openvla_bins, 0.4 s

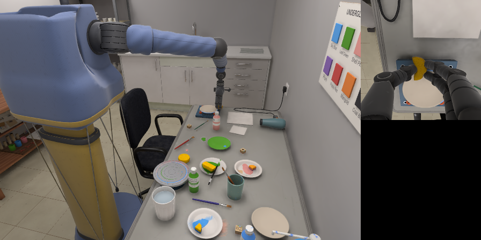R 323 -121 1881, 3 88 48, -29 46 -84, 16, tips 0 -21 177, 15 18 178, -15 18 179. Base. Camera 1605, -4 -88 -48

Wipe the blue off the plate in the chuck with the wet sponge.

98 126 116 129 155 143 2 128 128 128 128 128 128 128 128 128 128 128 128
